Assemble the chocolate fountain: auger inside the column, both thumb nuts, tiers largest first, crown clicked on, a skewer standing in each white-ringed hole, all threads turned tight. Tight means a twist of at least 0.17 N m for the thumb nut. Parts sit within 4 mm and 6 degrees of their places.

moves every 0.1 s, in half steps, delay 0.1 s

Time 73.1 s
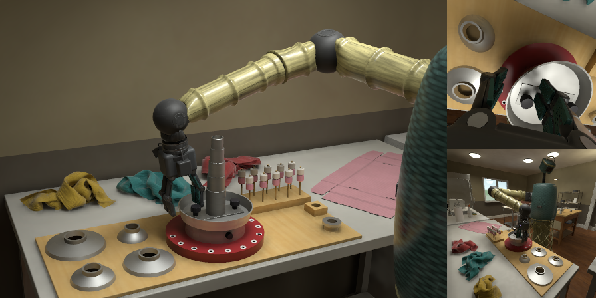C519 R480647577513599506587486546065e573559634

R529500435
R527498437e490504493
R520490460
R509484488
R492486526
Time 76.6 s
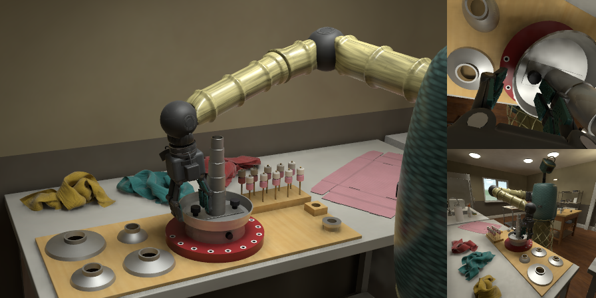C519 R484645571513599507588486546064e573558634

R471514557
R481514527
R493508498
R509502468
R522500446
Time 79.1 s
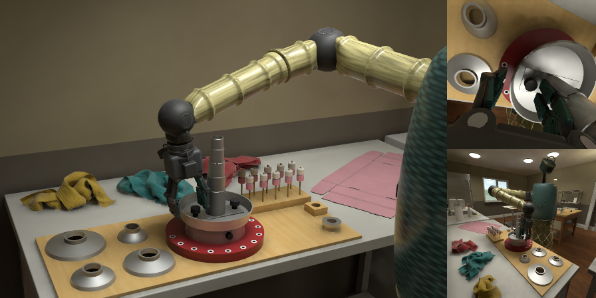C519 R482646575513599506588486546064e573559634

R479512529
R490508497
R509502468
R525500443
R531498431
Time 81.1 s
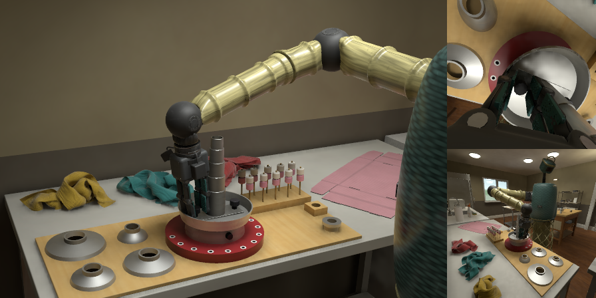C519 R487647575511599508579486559029e576559636

R499498498500500500486
R499500498
hold
hold
R502500499500502500500
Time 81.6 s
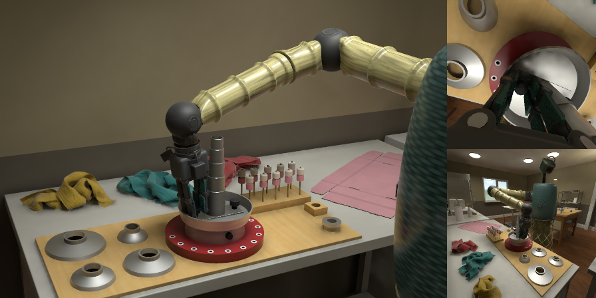C519 R487647574511599508579486559023e576559636

R502500499502514499500
R502500499502526499500
R500500500502530499490
R501500502502532499500
R500500503502534499500
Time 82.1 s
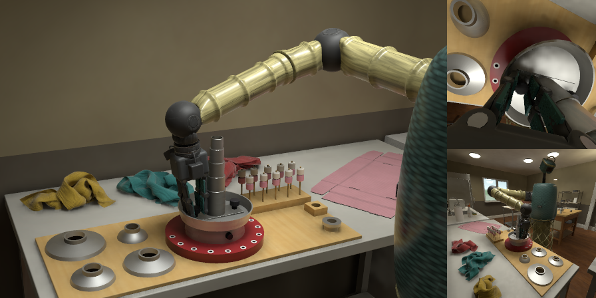C519 R487647574512599505590487542022e577559637

R500500503503532498500
R500500503503522498500
hold
hold
R500498503502502499510
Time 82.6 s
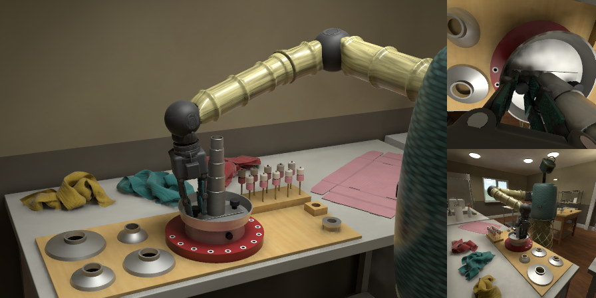C519 R487647574513599503595487528022e577559637

R500498503502502499507
hold
hold
R500500497503498500500
R499500496502488499500e496506498
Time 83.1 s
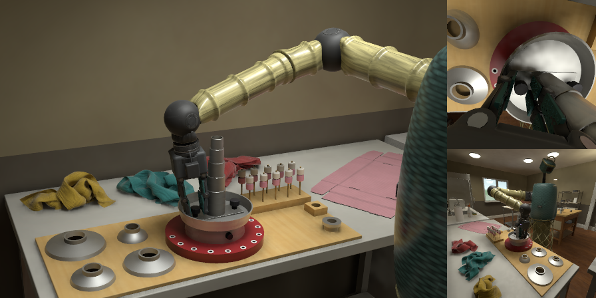C519 R487647575513599504595486528029e577559637

R499500496500476500500
R499500498500470500500
R500498500500468500500
R502498499500468500500
R502500499500470500500
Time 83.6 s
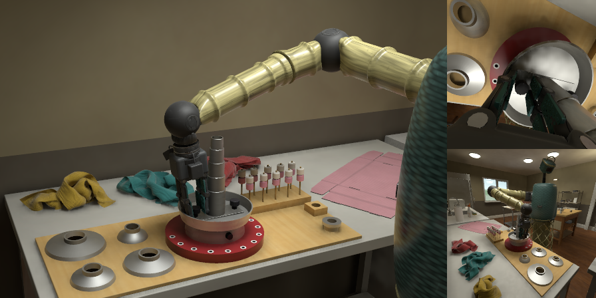C519 R487647574512599507584486552029e576559636

R500500497500482500500
R499500498
hold
R500500500500500500486
hold
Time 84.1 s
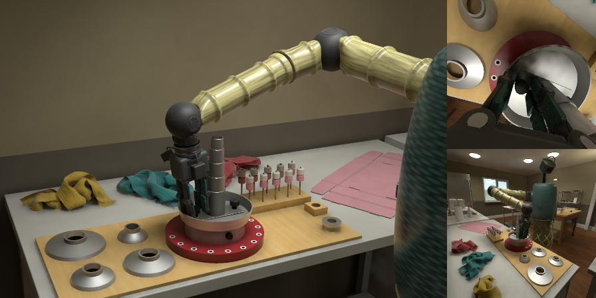C519 R487647574512599508580486559029e576559636

hold
hold
R500500500500502500500
R500500500500514500500
R500500500500526500490
R498500501502532499500
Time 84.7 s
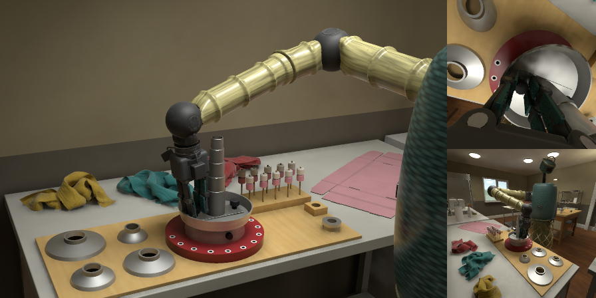C519 R487647574512599507583487554022e576559637

R498498501503534500500
R498498501503536500500
R498498501504534499500e501506502
R498498501504522499500
hold
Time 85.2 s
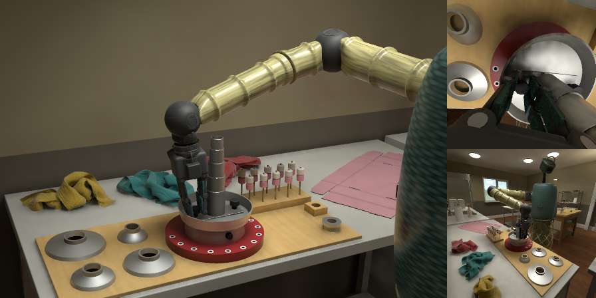C519 R487647574513599503595487529022e577561637

hold
R500498500502504499510
R500498500502504499506
hold
hold
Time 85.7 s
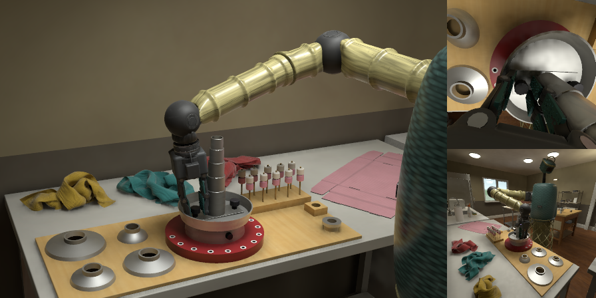C519 R487647574513599503595486527028e577560637

R499496498
R499486498502492499500
R499474498500484500500
R490462493
R479452489
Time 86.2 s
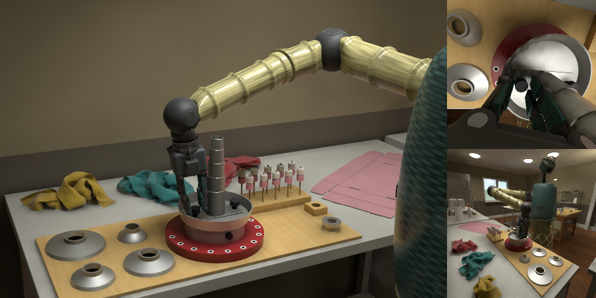C519 R487643574513599504593486533028e576557636

R473430488
R476410488
R486396491
R492390496
R493390500e507452492
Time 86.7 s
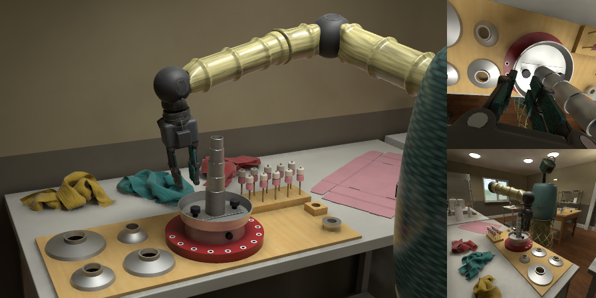C519 R482620571513599504593486533028e575544633

R486402501497504500540
R456454496490512497540
R426508491482522496540
R417546490478528497530
R424556493477530500500
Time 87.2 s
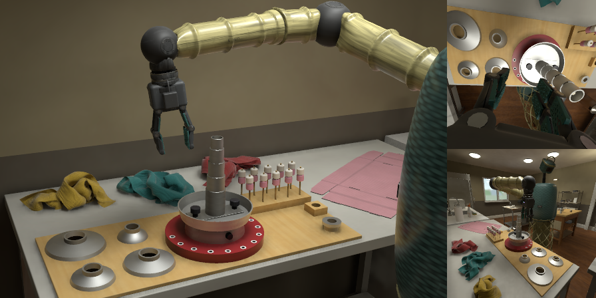C519 R470607570515599493596487523073e568545628

R436554491477530503500
R440548490476532505500
R440548490476530505500
R440550493476530505500
R441550495478532507500
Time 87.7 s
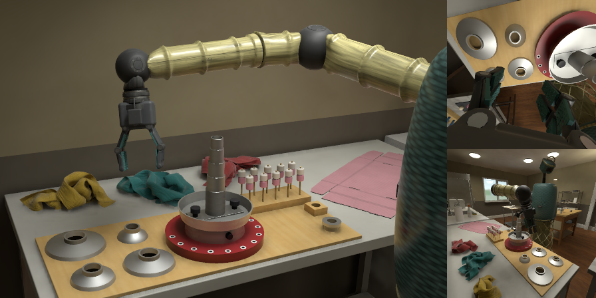C519 R452620567508594468600491498074e561561625

R442546494477532510500
R441546492478530511500
R438548492478530511500
R436550491480530513500
R434554493480532513500
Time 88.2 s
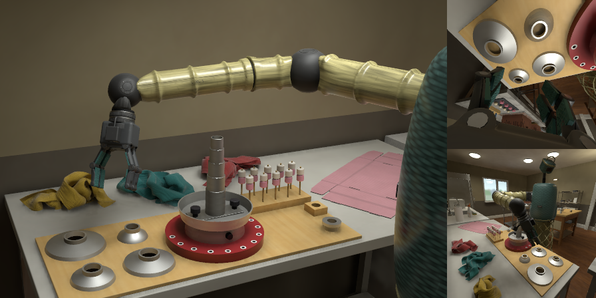C519 R435632565489585449596495471074e558576623

R430554493481532515500
R427558493482528516500
R434554493485522514500
R447548493490518510500
R466538495495512506500
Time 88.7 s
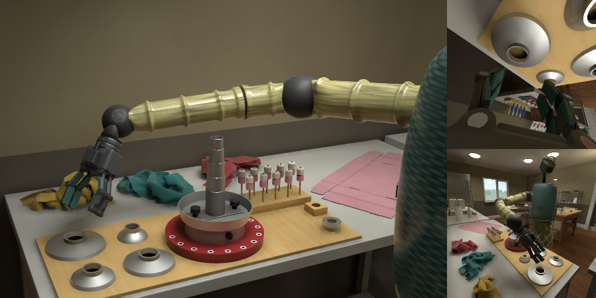C519 R417646564467574441587498450074e554591617

R486528498
R497516500
hold
hold
hold
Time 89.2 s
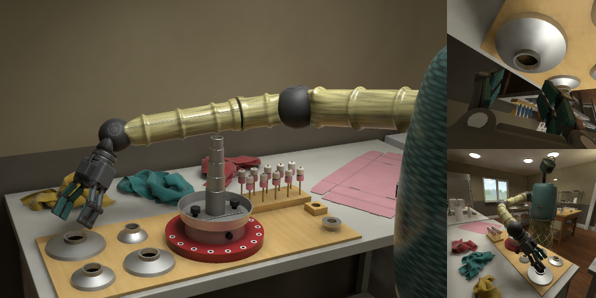C519 R414651563464572441585499447074e553594616

hold
hold
Re498486501
Re493472500
Re493462500
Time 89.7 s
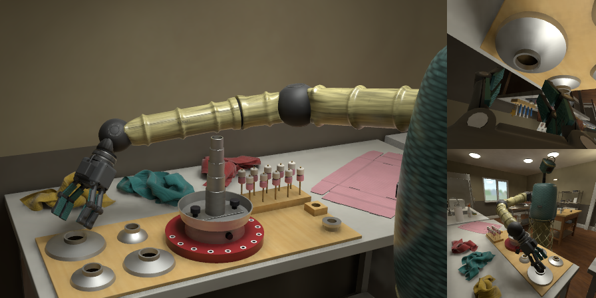C519 R413651563463572441585500447074e553591616

Re492462499
hold
hold
hold
R498512497
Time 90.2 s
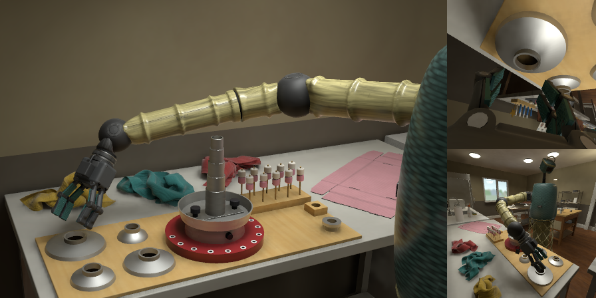C519 R414651563463572441585499447074e552586616

R496526495
R496534495
R498532501
R501526502
R502516499
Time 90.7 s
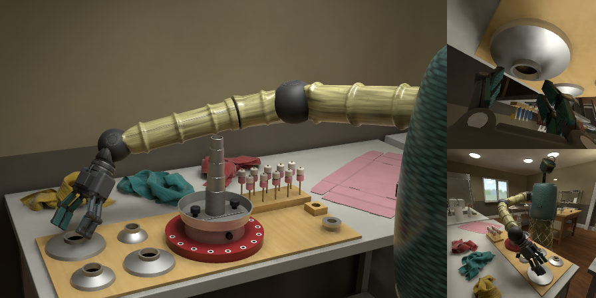C519 R413659563463572441585499447074e551591613

R500508497
hold
R500500500
R500500500500500500470
hold
hold
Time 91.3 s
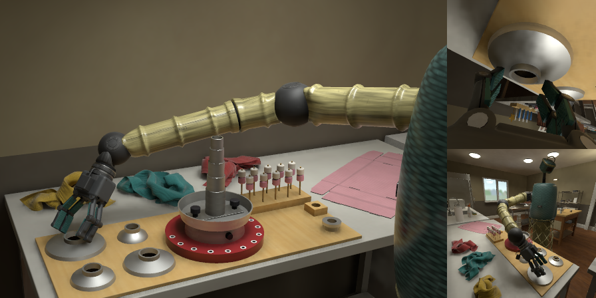C519 R413660563463572441585499447071e551592613

hold
hold
hold
R503488500
R507466500
R522442503e524456532
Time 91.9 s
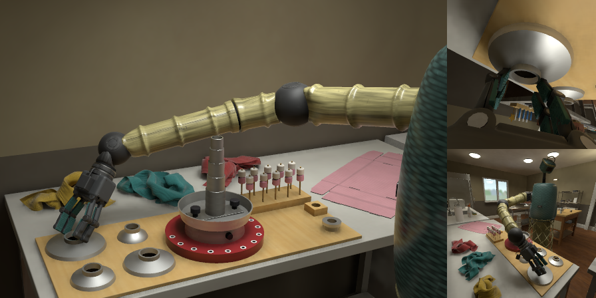C519 R413658563463572441585499447054e551590615

R546424510e542440551
R563414513e556436560
R571412514e560438560
R573414513498498501500e566442557
R570414512
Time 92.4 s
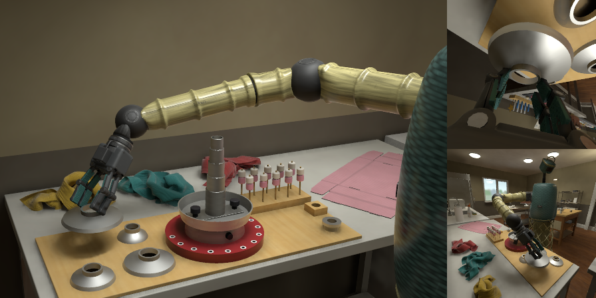C519 R428637566463572442584500446054e566573630

R570414512
R571414514
R571414514
R571414511
R571414511
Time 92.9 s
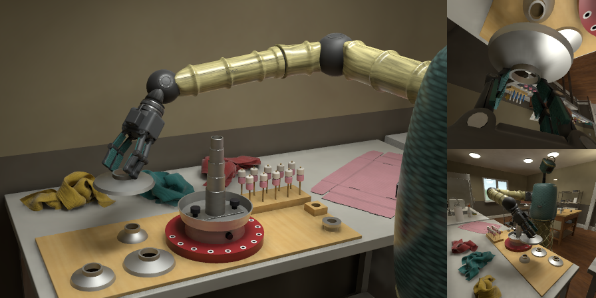C519 R447615569462572442584501446054e585558642

R573412513
R571414514
R573416513e571454521
R579428515
R591444516
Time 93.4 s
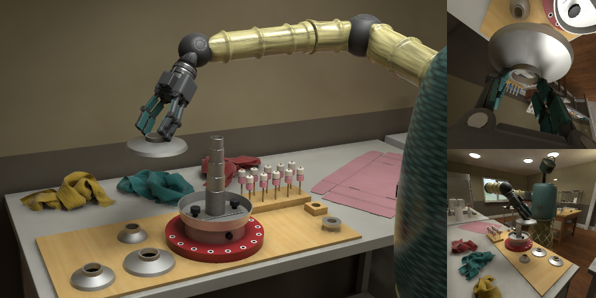C519 R468592573462572441584501446054e605546649

R599466518
R602484518
R595498516
R580502512
R557506509
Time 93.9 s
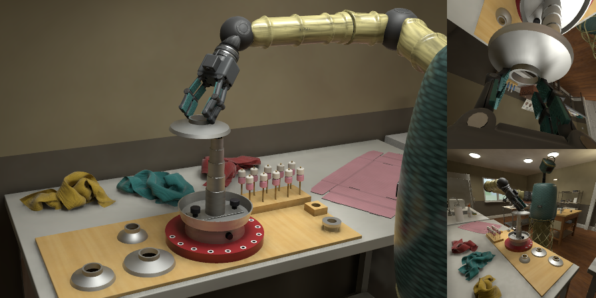C519 R494587578462572441584501446054e630547654

R531512504
R511514502
R503506500500500500500
R500500500
hold
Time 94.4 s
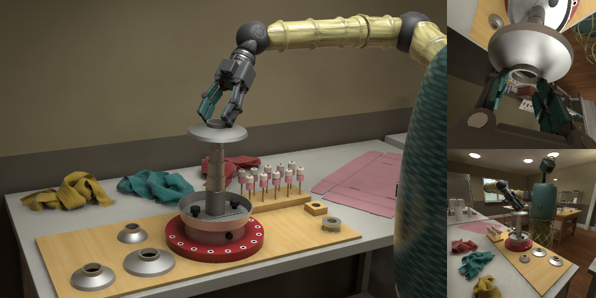C519 R500589580463572441585500447054e635548655

hold
R499516498
R499538496
R499562496
R500578497
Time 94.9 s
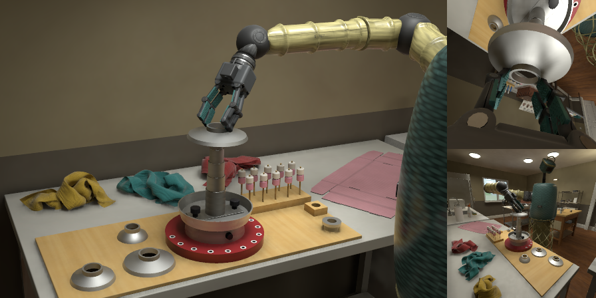C519 R500595579463572441585501447054e634551656

R502582499
R502578499502500499500
R502564499
R500550497
R500532497
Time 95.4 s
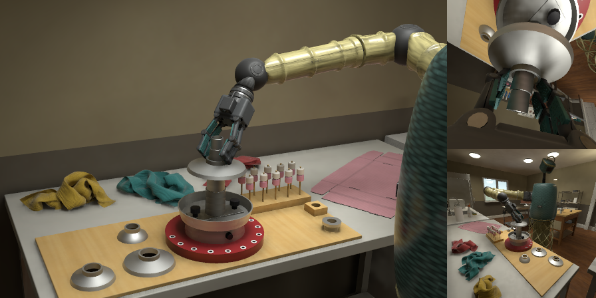C519 R500615579463572441585500447054e632558656

R502522499
R500510500
hold
hold
hold
